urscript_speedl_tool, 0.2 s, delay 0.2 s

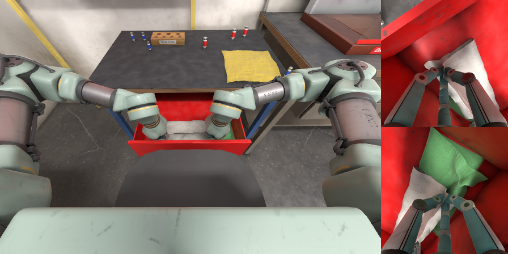R 94 488 294, 0 98 20, 0 20 -98, 0, tips 0 -9 148, 5 5 149, -5 5 148. L -131 495 294, 0 98 21, 0 -21 98, 1, tips 0 7 148, 7 -6 149, -7 -6 148. Base. Head 0 55. Camera 1185, -1 83 56, 100 1 0

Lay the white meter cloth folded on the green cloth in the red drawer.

speedl(in_tool([0.000, 0.000, 0.000, 0.00, 0.00, 0.00]), a=5) # right
rq_move(245) # right
set_thumb([0.000, -0.036, 0.017]) # right
set_index([0.041, 0.023, 0.030]) # right
set_middle([-0.043, 0.025, 0.029]) # right
speedl(in_tool([0.000, 0.000, 0.000, 0.00, 0.00, 0.00]), a=5) # left
rq_move(245) # left
set_thumb([0.000, 0.045, 0.015]) # left
set_index([0.047, -0.023, 0.026]) # left
set_middle([-0.039, -0.028, 0.025]) # left
set_base([0.000, 0.000, 0.00])
set_head([0.00, 0.00])
